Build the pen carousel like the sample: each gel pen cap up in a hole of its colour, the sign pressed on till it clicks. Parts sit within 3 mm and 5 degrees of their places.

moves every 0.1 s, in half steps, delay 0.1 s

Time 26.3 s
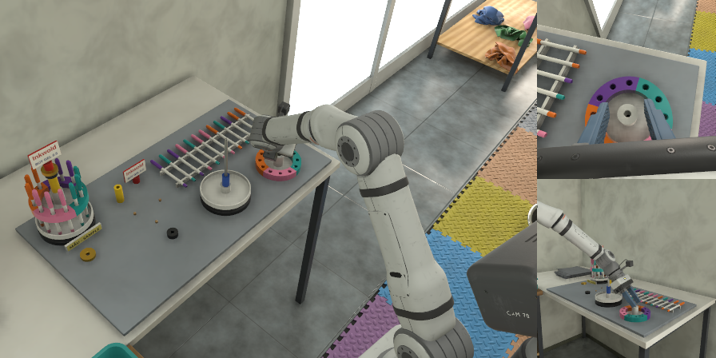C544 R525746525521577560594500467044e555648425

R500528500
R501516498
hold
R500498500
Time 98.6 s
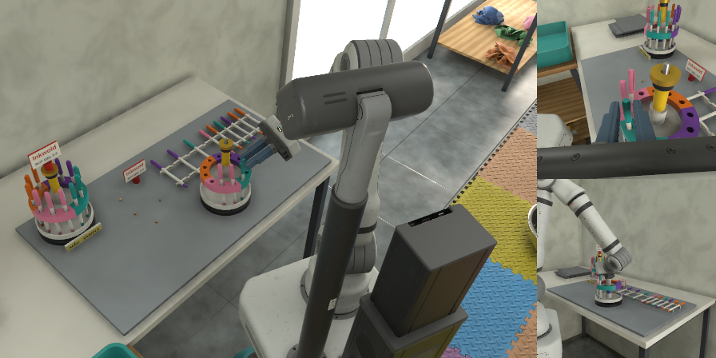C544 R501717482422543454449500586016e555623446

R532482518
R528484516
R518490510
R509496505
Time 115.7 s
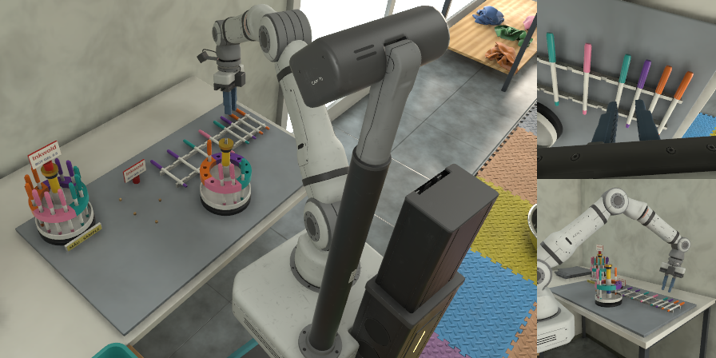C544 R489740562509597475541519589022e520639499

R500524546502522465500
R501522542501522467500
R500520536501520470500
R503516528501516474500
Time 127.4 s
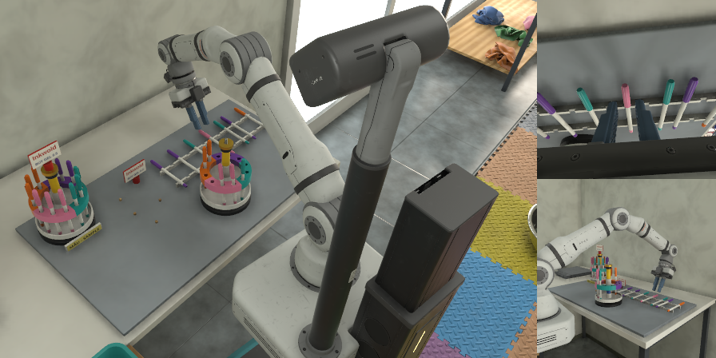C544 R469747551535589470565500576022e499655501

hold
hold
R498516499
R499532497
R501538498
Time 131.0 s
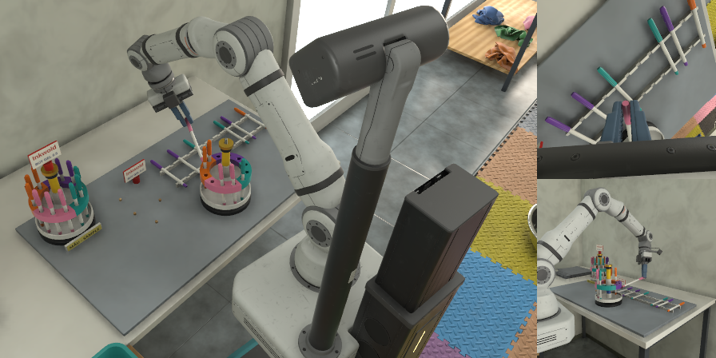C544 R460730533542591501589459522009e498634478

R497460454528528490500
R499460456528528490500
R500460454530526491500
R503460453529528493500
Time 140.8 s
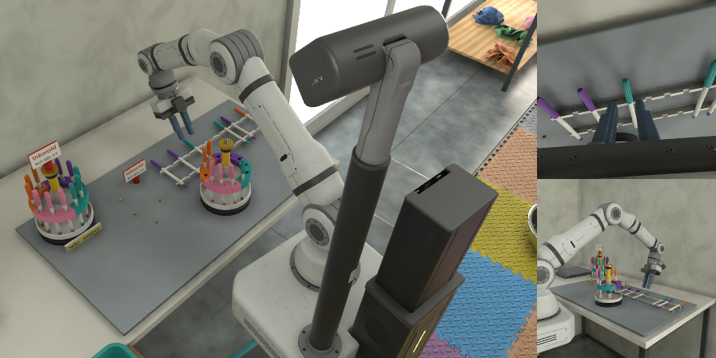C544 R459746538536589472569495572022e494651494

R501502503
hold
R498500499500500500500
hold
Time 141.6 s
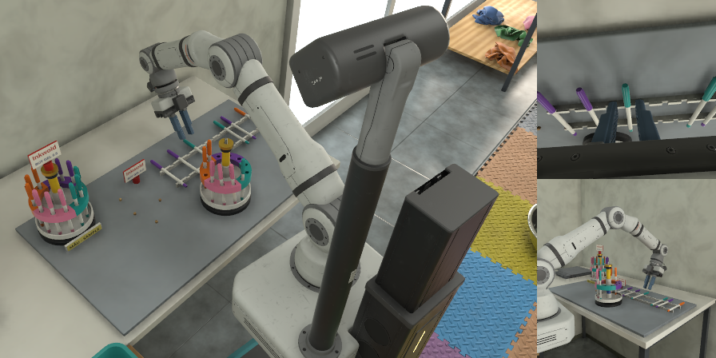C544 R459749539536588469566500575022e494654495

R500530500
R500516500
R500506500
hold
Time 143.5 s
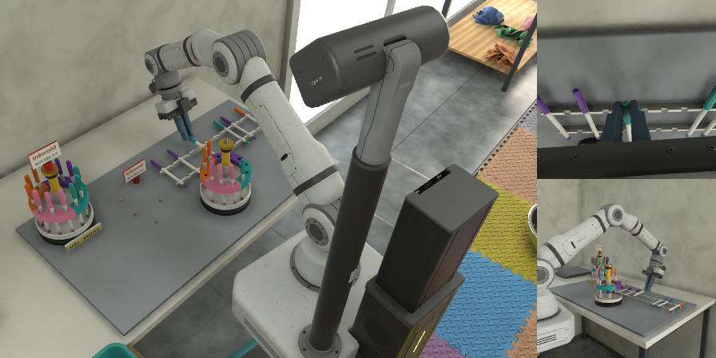C544 R461747539527592473559506580009e500644492

R544450499504480534500
R545450494504480534500
R546450493503480536500
R546448490503480536500
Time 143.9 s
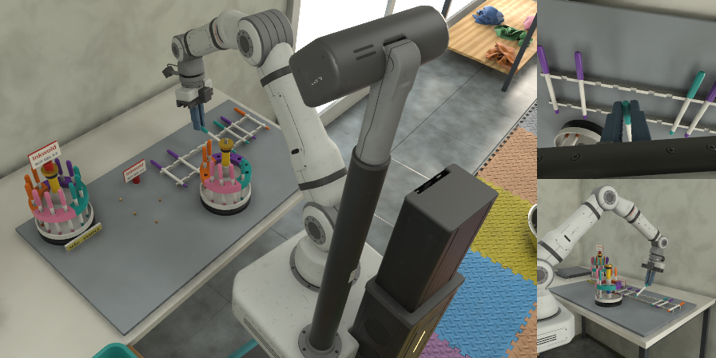C544 R470736539507597478544517588009e514629485

R546448485504480534500
R545448480504480534500
R545448477504480534500
R544448474504480534500
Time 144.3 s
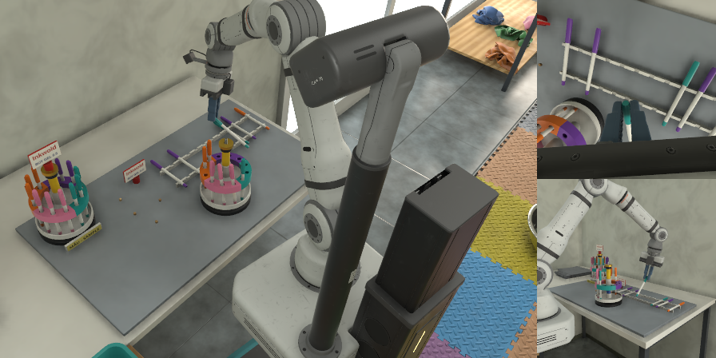C544 R479727536488597479528523593009e525621478

R540448469502478533500
R538448465502478533500
R537450463503480536500
R535448459503480536500
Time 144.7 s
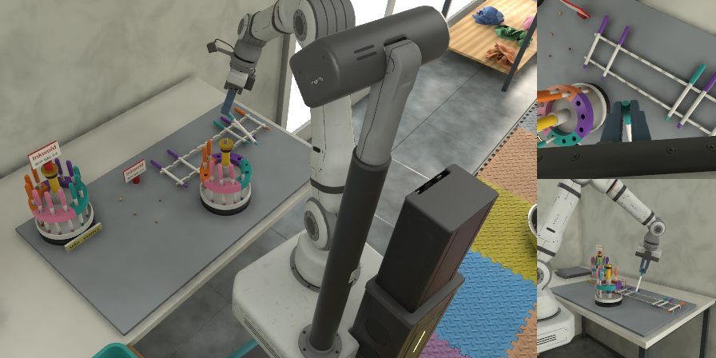C544 R488715529466591478505526597009e538612466

R533450455504480534500
R528452451504478534500
R527452446503478536500
R524454444503478536500
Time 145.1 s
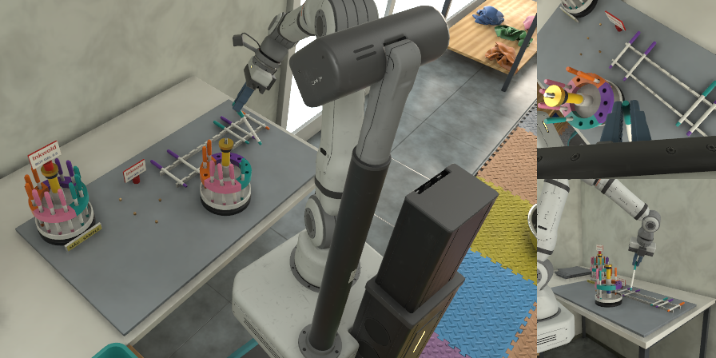C544 R495704520447581473485522596009e545608456

R520458441504480534500
R517460439504480534500
R515464438502480533500
R511470437501478534500
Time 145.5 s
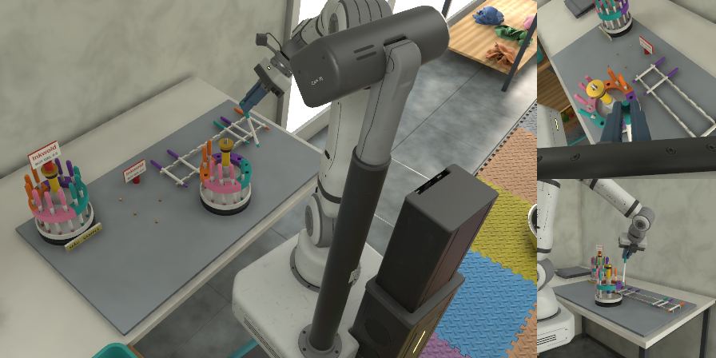C544 R499697509435568468469515594009e548607449

R505480438501478534500
R502500451503482531500
R501516467503486524500
R501520484501492513500
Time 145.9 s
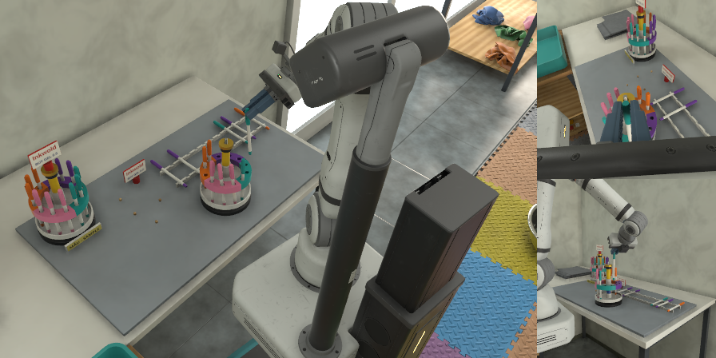C544 R501693496425551458452502588009e550606447

R501518496499496504500
hold
R500504500
hold
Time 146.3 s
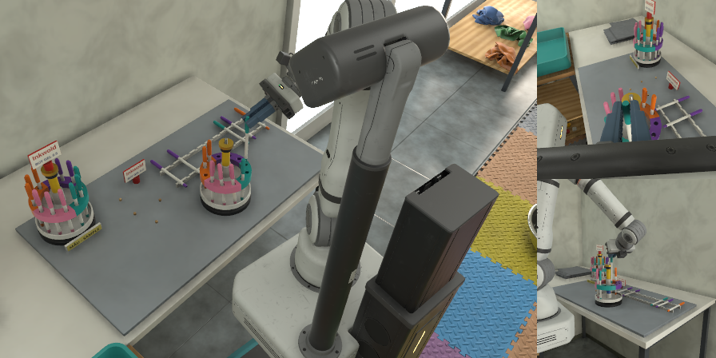C544 R501696495424548456450500587009e549607450

hold
R500506500
R500514500
R500522500
R499528502
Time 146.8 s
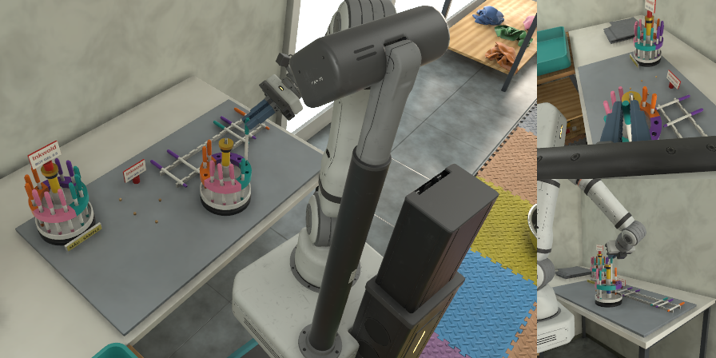C544 R501698495424548456450500586009e549607452

R500542500
R500558500
R500566500
R500564500
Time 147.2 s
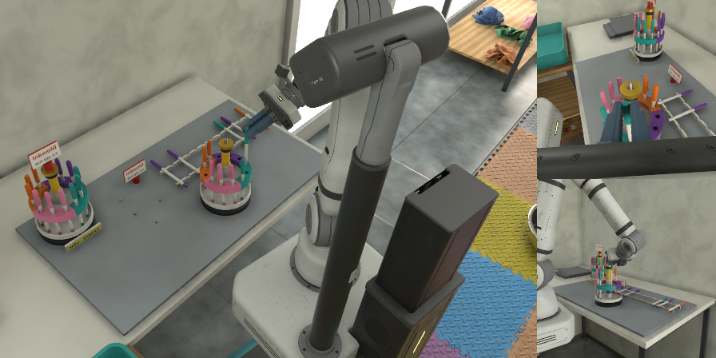C544 R501708495424548456450501586009e549610461

R501548498
R502532501
R500516500
hold
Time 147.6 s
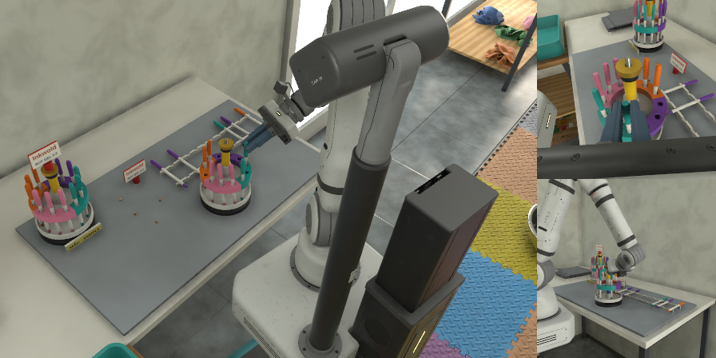C544 R501717495424548455450501586009e549612467

hold
hold
R498500506
R494500513
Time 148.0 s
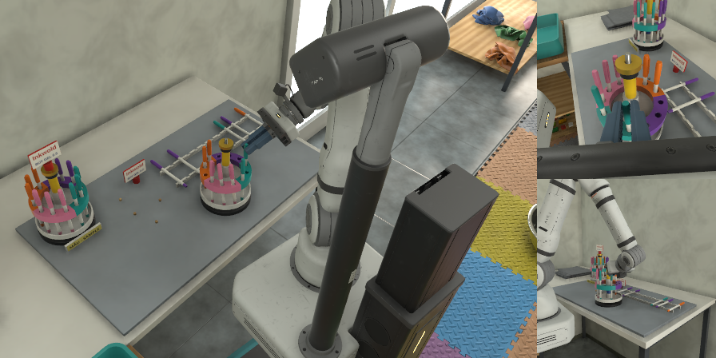C544 R501718494424548456450501586009e549612468

R492498516
R490498515
R493500510
R496500507
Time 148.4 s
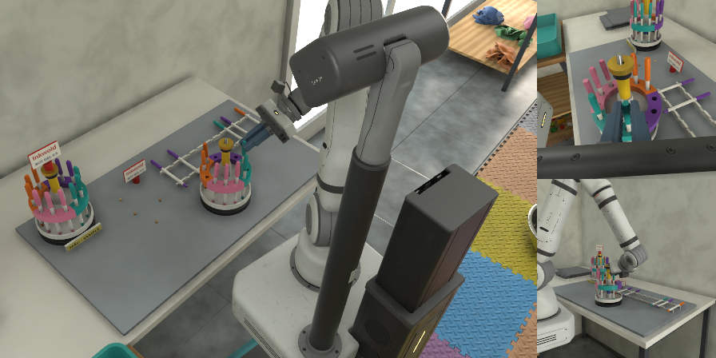C544 R499717497424548455450501586009e548613470

hold
hold
hold
R503500495
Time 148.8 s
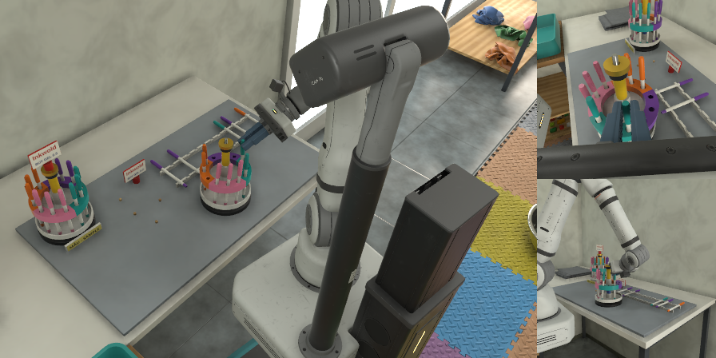C544 R499717498424548456450501586009e548613470

R506500492
R506500492
R503500495
hold
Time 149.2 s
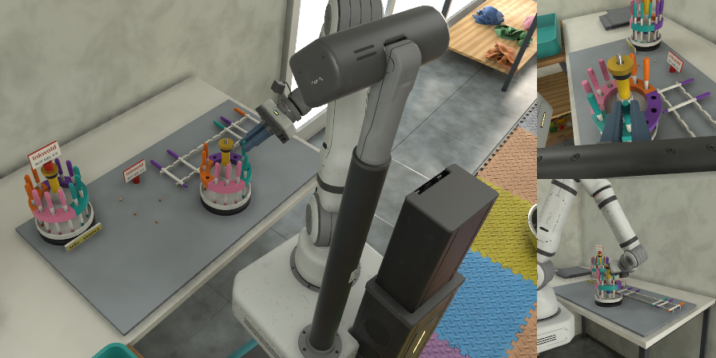C544 R499718497424548456450500586009e548613469

hold
hold
hold
hold
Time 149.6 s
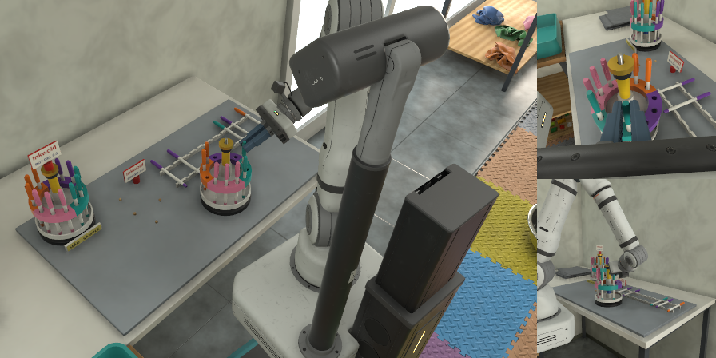C544 R500718497424548456450501586009e548613469

R500500500
R500502500
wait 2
R500500500
hold
R500500500500500500507
hold
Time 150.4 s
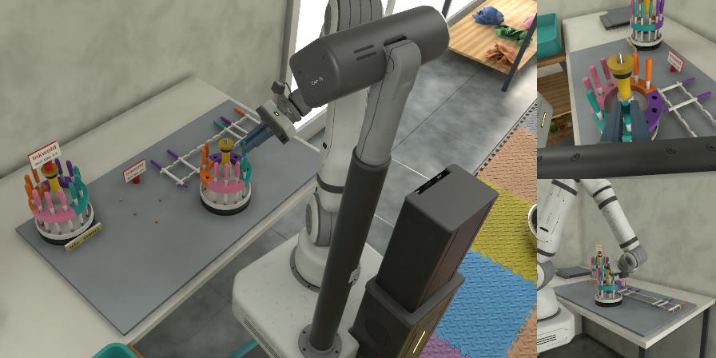C544 R500718497424548456450501586009e548613469

hold
hold
hold
hold
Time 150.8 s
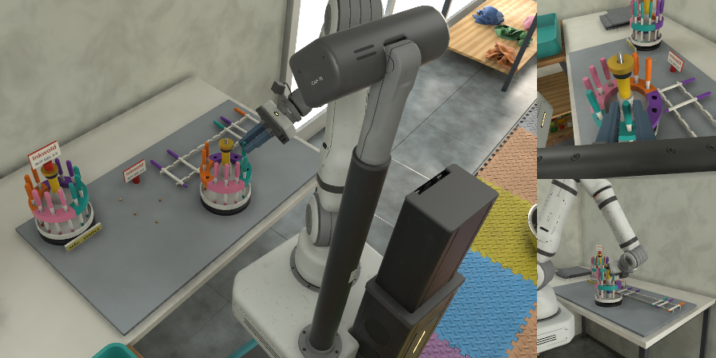C544 R500718497424548456450501586016e548613469

hold
R518488512
R539476524498500499506
R544476532498506492500
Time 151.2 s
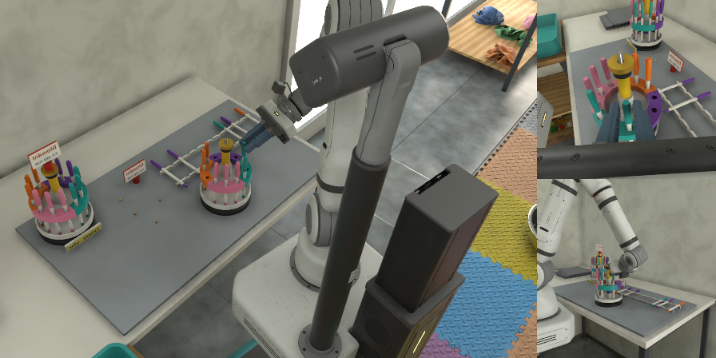C544 R502716498424548456450501586016e550613469

R534486535500510483500
R520498545498514474500
R509510554497518469500
R500518560496520466500
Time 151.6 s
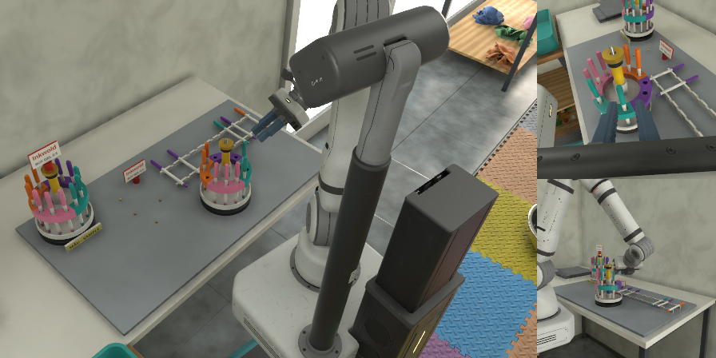C544 R508714505427555460456507589022e551612466

R497522561496520466500
R496524563496520466500
R493526563498520467500
R492526562499520466500
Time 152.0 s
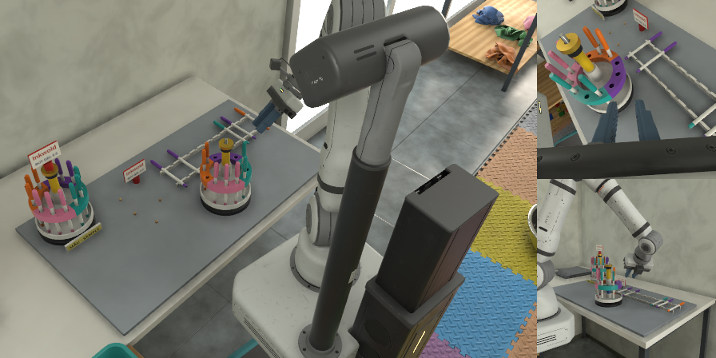C544 R508719520439573469474519595022e548613470

R489528563497520464500
R489528563496520466500
R489528563498520467500
R490528561498520467500
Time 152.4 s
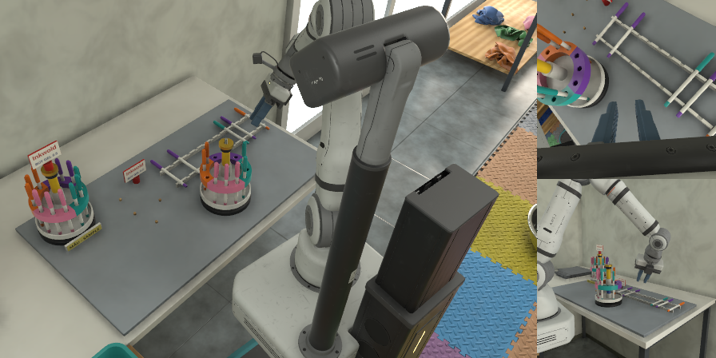C544 R505725533455585475493525597022e543616476

R488528560498520467500
R488528560496520466500
R487528561496520466500
R488528560496520466500
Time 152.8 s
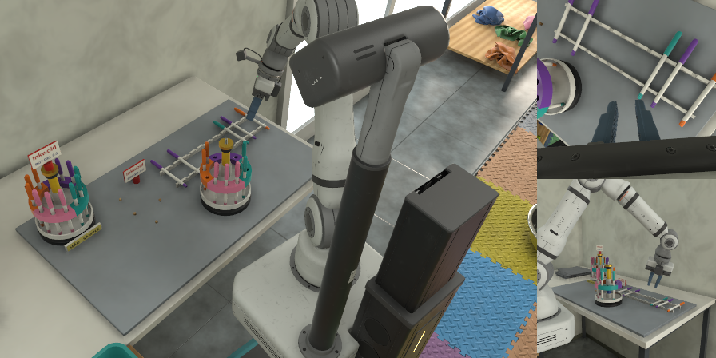C544 R503731545473594478513526596022e537623485

R488528560498520467500
R488526557498520467500
R486526556498520467500
R486526556496520466500
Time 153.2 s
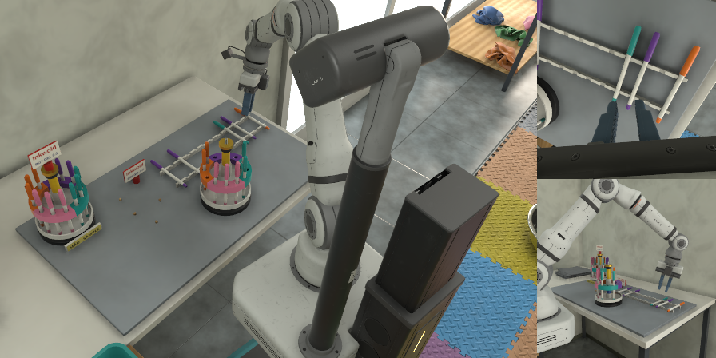C544 R500736558493597479532523592022e529632495

R486526556497520464500
R486526556497520464500
R487526554498520467500
R490524551498518467500
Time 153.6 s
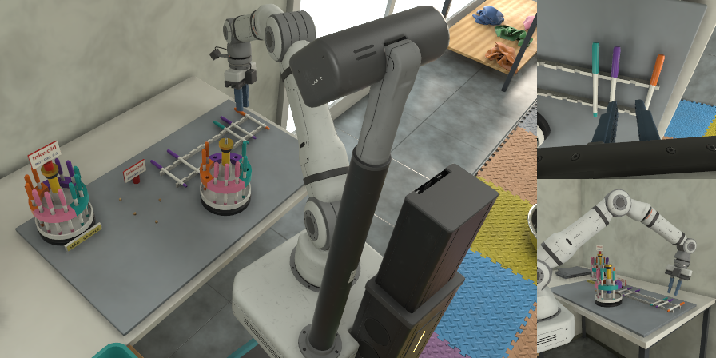C544 R497741568512596476548515586022e522643504

R489522548498518467500
R490518539497518469500
R491514530498516474500
R496506517498510484500
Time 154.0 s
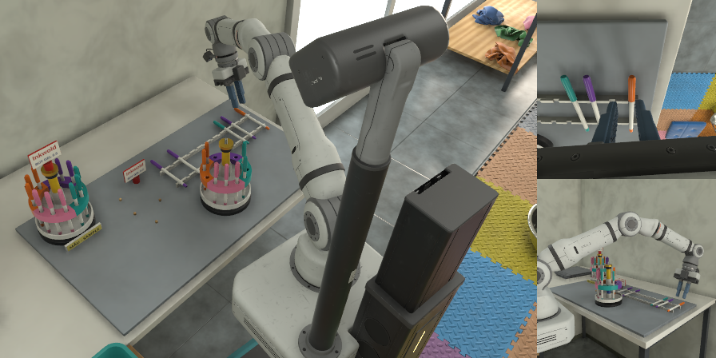C544 R495746579532590471563503578022e513667515

R500502507500504493500
R502500501
hold
hold
